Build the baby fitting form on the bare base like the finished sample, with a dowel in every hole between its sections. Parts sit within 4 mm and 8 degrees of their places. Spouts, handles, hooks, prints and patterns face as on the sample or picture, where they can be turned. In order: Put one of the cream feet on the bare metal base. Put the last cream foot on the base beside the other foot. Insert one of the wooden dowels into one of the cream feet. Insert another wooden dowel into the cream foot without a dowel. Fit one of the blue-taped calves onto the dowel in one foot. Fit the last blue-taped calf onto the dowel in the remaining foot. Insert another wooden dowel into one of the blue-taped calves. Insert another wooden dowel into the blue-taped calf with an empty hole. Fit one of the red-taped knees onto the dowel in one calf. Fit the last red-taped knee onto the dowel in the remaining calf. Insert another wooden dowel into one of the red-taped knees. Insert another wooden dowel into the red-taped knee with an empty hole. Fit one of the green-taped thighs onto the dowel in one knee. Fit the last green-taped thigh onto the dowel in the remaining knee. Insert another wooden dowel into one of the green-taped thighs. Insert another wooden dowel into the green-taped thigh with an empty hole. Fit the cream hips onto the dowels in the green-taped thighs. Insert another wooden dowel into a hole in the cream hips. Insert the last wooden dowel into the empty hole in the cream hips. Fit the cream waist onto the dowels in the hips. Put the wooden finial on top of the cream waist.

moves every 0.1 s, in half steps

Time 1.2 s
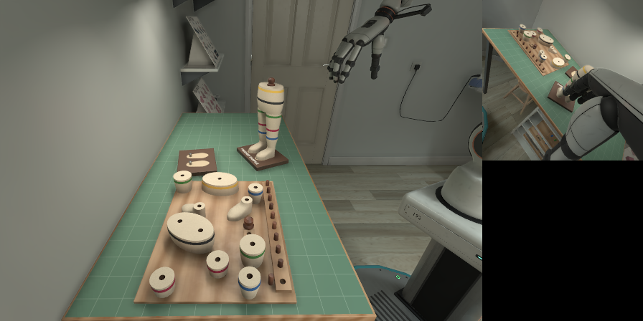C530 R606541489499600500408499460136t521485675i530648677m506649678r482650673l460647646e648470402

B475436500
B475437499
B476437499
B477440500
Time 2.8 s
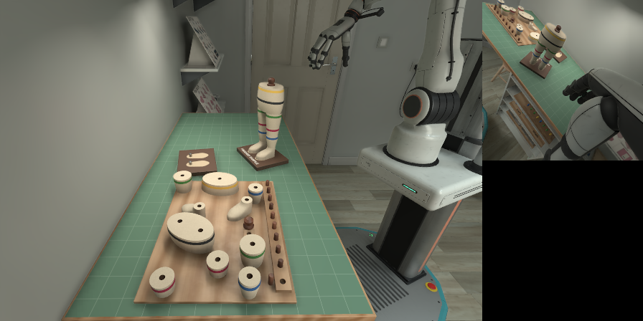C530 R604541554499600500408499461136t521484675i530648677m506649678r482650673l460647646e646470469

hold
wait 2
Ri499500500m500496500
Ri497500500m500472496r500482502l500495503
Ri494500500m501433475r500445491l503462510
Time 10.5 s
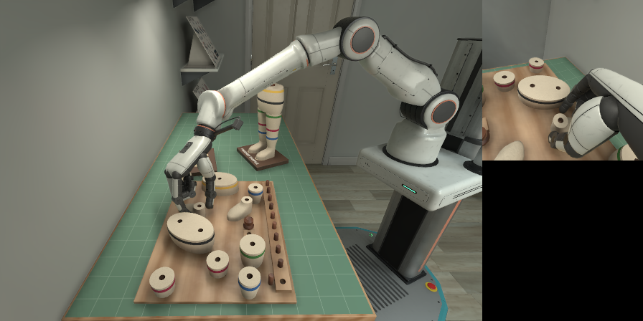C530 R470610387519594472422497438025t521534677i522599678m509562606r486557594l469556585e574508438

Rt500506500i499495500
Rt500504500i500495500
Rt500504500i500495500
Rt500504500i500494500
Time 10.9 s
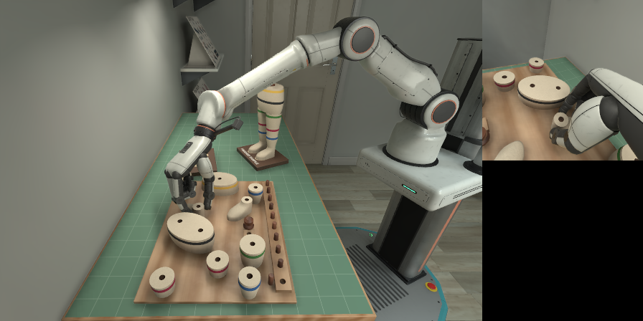C530 R470610387519594472422497438015t521541677i521593678m509562606r486557594l469556585e574508438

Rt500504500i500494500
Rt500503499i500495499m500500499r500500499l501500499
Rt501510497i502489497m500500496r500500496l501500497
Rt502518494i503483494m500499495l501501496
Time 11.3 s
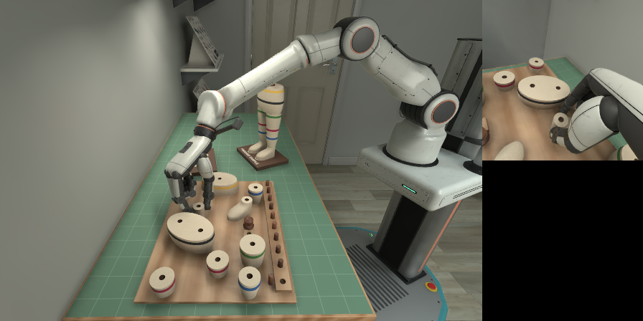C530 R470610387519594472422497438013t522542676i522590678m509562603r486557592l470556583e574508438

Rt502519494i503483494m500500495r500500496l501501496
Rt501520495i502482495m500500495r500500496l501501496
R502496500t501519495m500500496r500500496
R502486500m500500496r499500496l500501497
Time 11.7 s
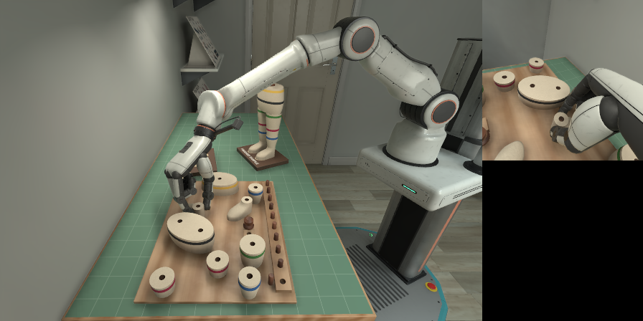C530 R470609387519594472422497438011t522543676i521590678m509562598r486557587l470557578e574508438

R502474502i503481494m500500496r499501496l500501497
R502460502500502500500
R502450502500508500500m500500496r500501496l500501497
R504440502500518500500m500500496r500501496l500501497
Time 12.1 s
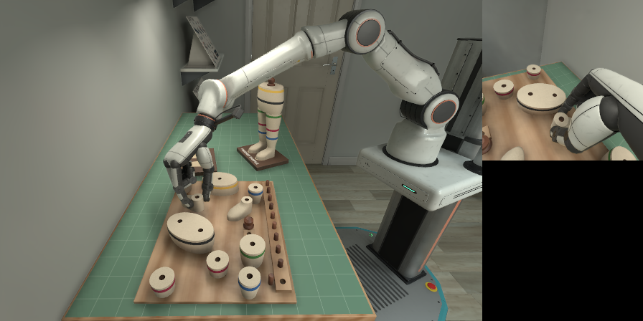C530 R470600387518594471419497441012t522543676i521590678m509562593r486558583l469558575e577504438

R504430504500528500500
R503422506500534500500m500501497r500502498l500501498
R503422506500536500500
R503422508500538500500
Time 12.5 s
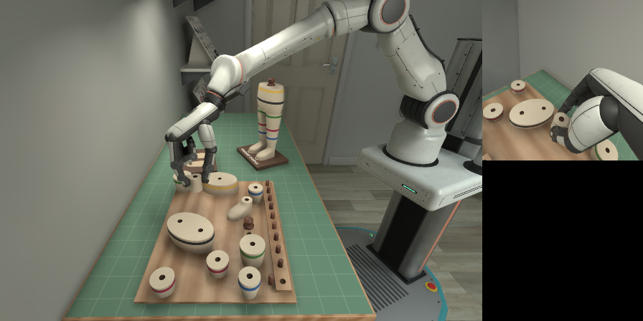C530 R470584389510594466406497465012t522543676i521590678m509563589r486560580l469560572e588491438

R503422512500538500500t500518495m500501500r499502499
R500420518502538500500
R498422522502538500500
R498426526502538500500
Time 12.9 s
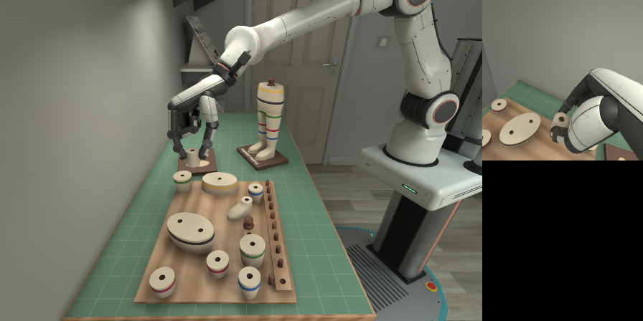C530 R469567393499594465400497494012t522543676i522590678m509564589r485561579l469560572e600482438

R497432532502536500500
R494436542502536500500
R491446551502538500500
R486462561502538500500
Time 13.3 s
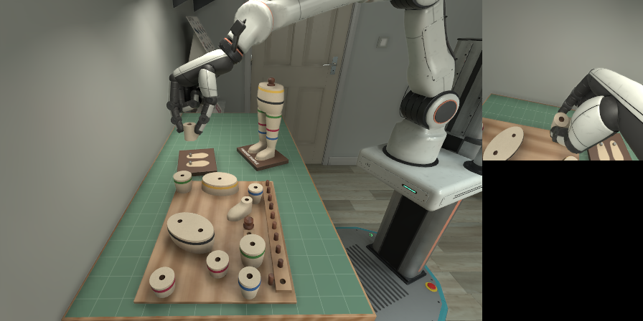C530 R467555402489593466403497523012t522543676i522590678m509564589r485561579l469560572e607478438

R486478569502538500500
R483496573502538498500
R485510573502538498500
R483524573502540500500
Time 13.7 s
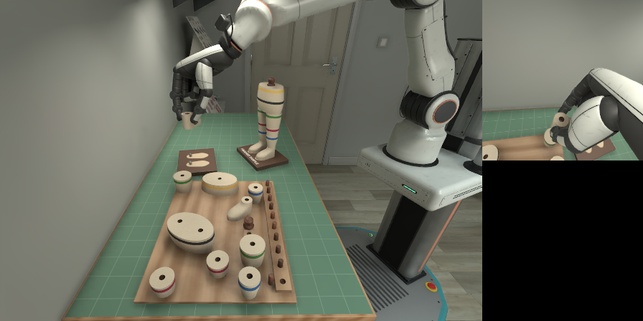C530 R463555418480593470413498550012t522543676i522590678m509564589r485561579l469560572e608477440

R486530571502540500500
R486536567502540500500
R486540563502540500500
R486546561504540498500
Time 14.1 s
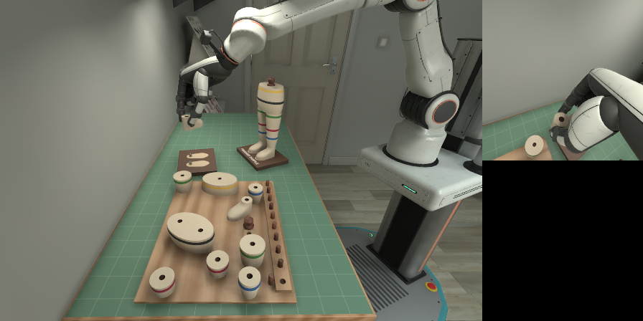C530 R460563433473593477432498573012t522543676i522590678m509564589r485561579l469560572e604479440

R486546561504538498500
R487548559502540500500
R489550557502540500500
R487552557502540500500
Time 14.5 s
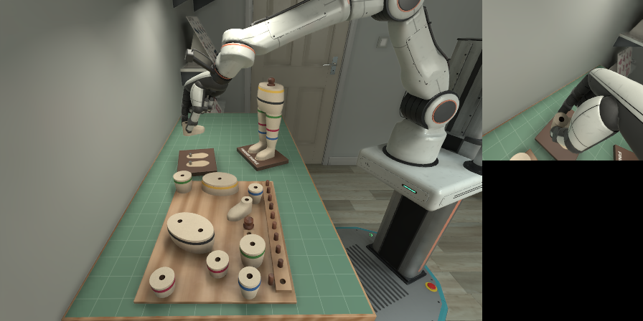C530 R456573446468594486456498590012t522543676i522590678m509564589r485561579l469560572e596485439

R487552557502540498500
R487554555502540498500
R487554555502540500500
R487554553502540500500
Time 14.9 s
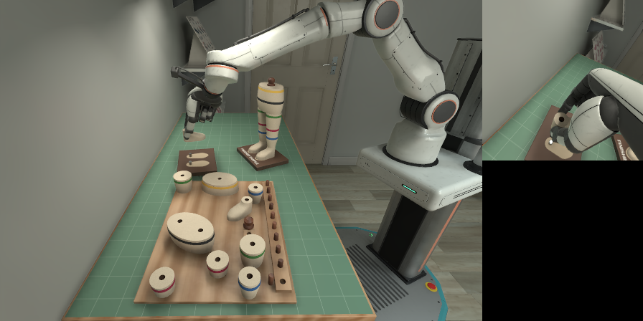C530 R453584458465594497484498599012t522543676i522590678m509564589r485561579l469560572e585494438

R489552551502540500500
R490544541502538500500
R493536534500536500500
R496526526500526500500
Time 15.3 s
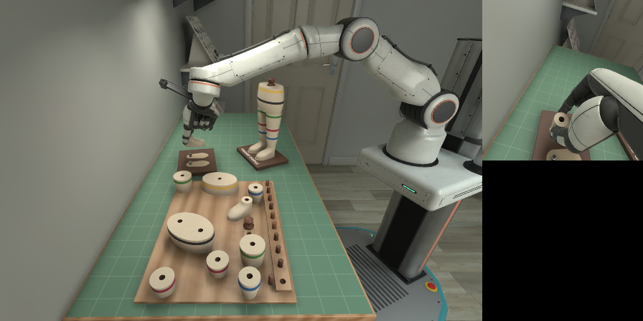C530 R451594467466594506512498599012t521543676i522590678m509564589r485561579l469560572e574508438

R498518520500516500500
R499506510502508500500
hold
hold
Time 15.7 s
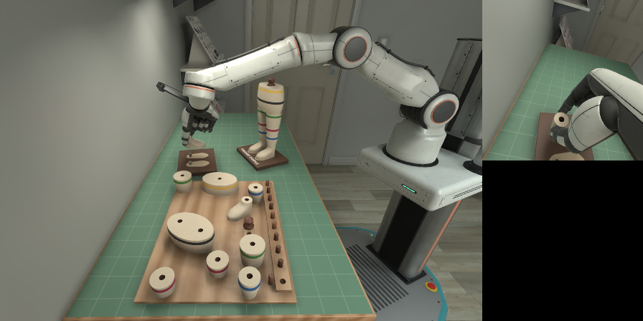C530 R450596469466594509518497598012t521543676i522590678m509564589r485561579l469560572e571513438

hold
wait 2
R506512505
R507526507
R507532507
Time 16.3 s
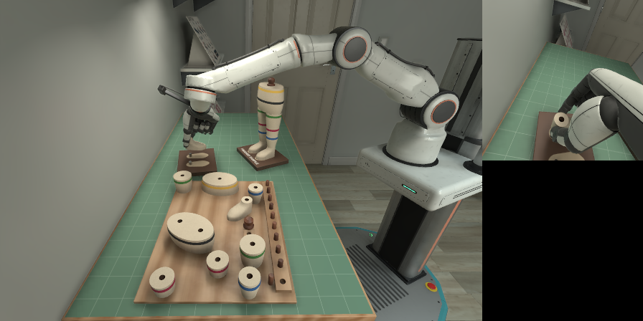C530 R451599470467594509518497598012t521543676i522590678m509564589r485561579l469560572e571513439

R504528502500498500500
R504516500
R502502500
hold
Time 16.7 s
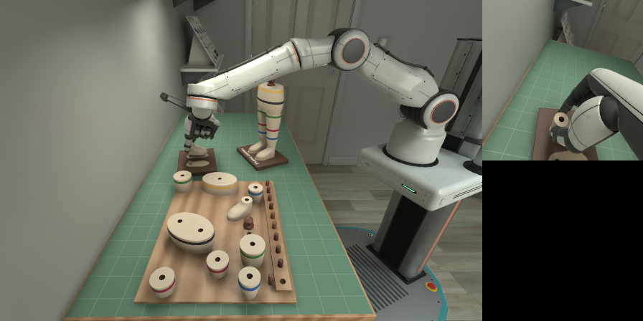C530 R451603470467594509517497599012t521543676i522590678m509564589r485561579l469560572e571514439

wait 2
R502498500
R502500500
R502504500
R502508500
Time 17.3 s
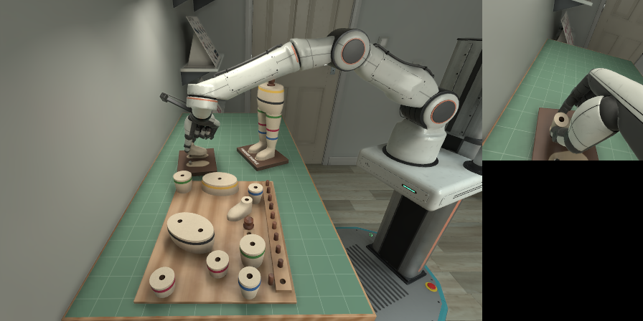C530 R451604470467594509517497599012t521543676i522590678m509564589r485561579l469560572e570514439

R502510500
R502510500
R502510500
R504514500
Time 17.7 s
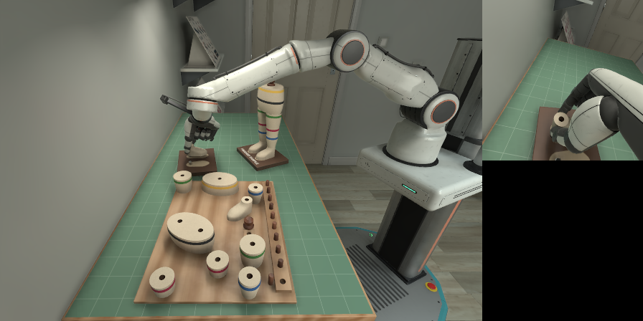C530 R451605470466594509517497599012t522543676i522590678m509564589r485561579l469560572e570515439

R504518500
R504520500
R506524501
R506528499
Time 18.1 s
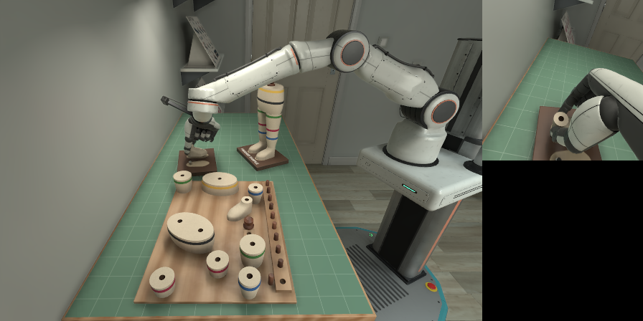C530 R451606470466594509517497599012t522543676i522590678m509564589r485561579l469560572e570515439

R506530499
R500498500500500500500
hold
R502500500
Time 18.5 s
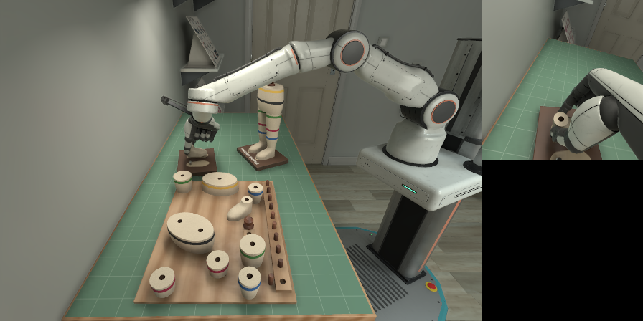C530 R451606470466593509517497599012t521543676i522590678m509564589r485561579l469560572e570515439

Rt502518495
R504500500
hold
R504500500498500498500t501517495i502483495
Rt500508498i501492498
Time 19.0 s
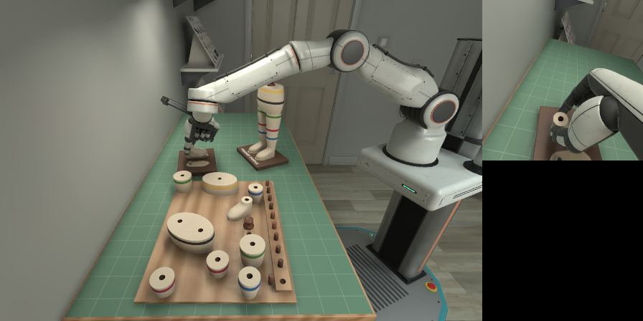C530 R451606470466594508516497599012t522543676i522590678m509564589r485561579l469560572e570515439

Rt499500500i500501500
R504498500t500499500
Rt500498500i500502500
R502496500t500498500i500502500
R502494498t500497500i500504500
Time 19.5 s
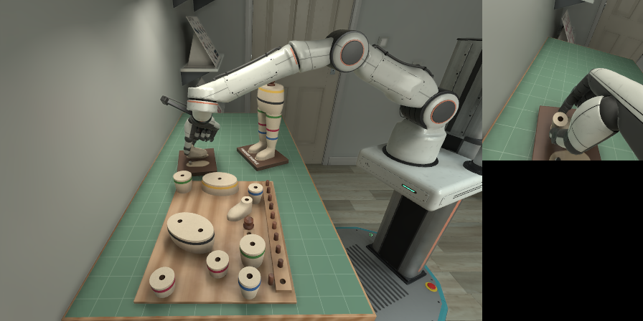C530 R451606470467594508516497599017t522540677i522593678m509564589r485561579l469560572e570515439

R502492498t499493500i500507500m500497505r500497504l501498505
Rt499494500m500499505r501496506l500498504
R502490500i500503500m500499508r500499507l501497508
R502484502m499500509r500499504l500499505
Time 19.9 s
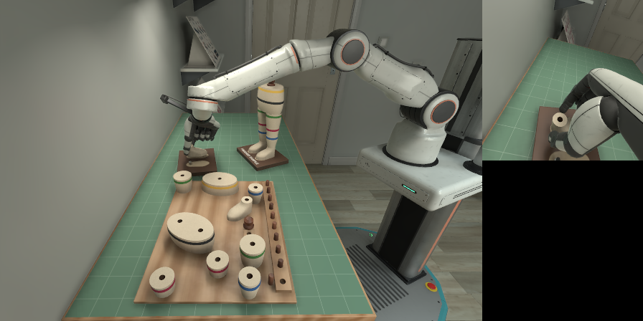C530 R451604470467594508516497599026t521534677i522599678m509562596r486558586l469557579e570515439

R502476502m499500509r500500503l500501504
R502472500m500500507r500500503l501500502
R500472498500500498500m500500503r500500503l501500502
R500476498499498494500m500500502r500500503
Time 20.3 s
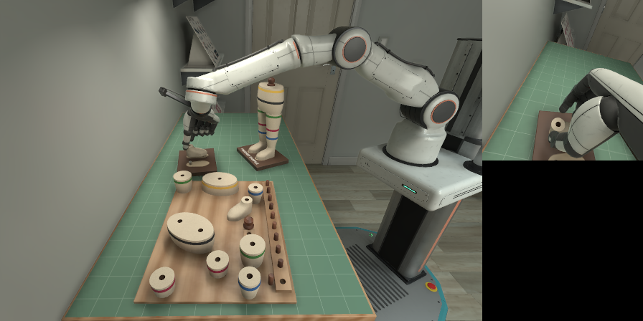C530 R451599470468594508516497599026t521534677i522599678m509562604r486558590l469557582e571513439

R501484492497492488500r500500503l500499502
R499488486498486482500r500500503
R498492480498482476500
R496496476498480474500r500499502l501499501
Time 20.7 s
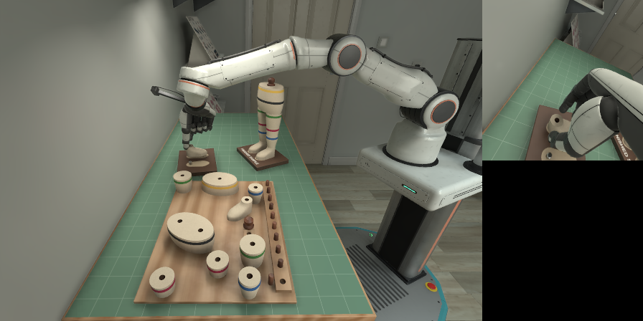C530 R451597467482598503505498600026t521534677i522599678m509561605r486558593l469556584e569518439

R496502478498482474500
R496504482500482476500
R497506488500486480500
R501506494499490486500
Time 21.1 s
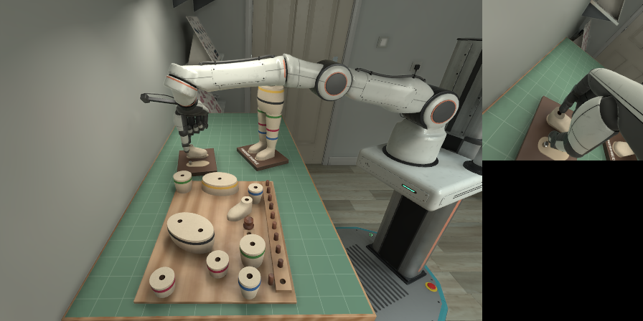C530 R451598462499600501493499600026t521534677i522599678m509561605r486557594l470555585e563534437

R502506498501494494500
R502500500500498498500
hold
hold
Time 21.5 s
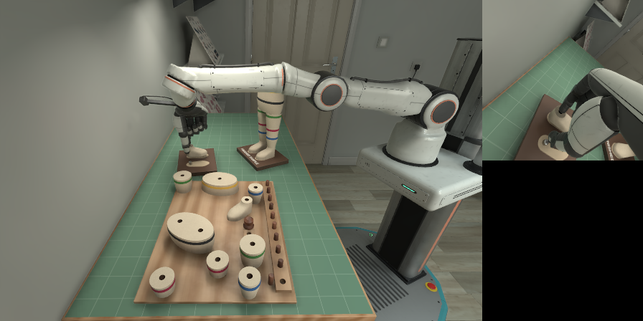C530 R451599462501600501491499600026t521534677i522599678m509561605r486557594l470555585e561542437

R504498502
hold
hold
R506498503
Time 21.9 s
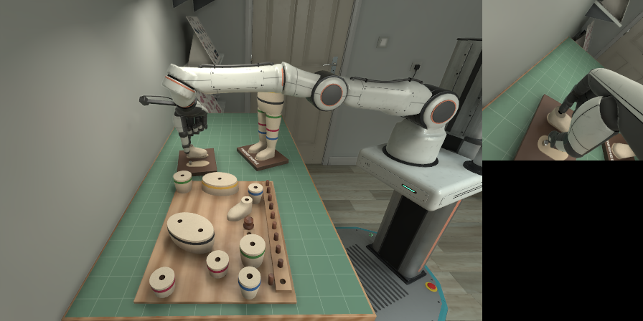C530 R451599463501600501491499600026t521534677i522599678m509561605r486557594l470555585e561542437

hold
hold
hold
R502500498
R504504498
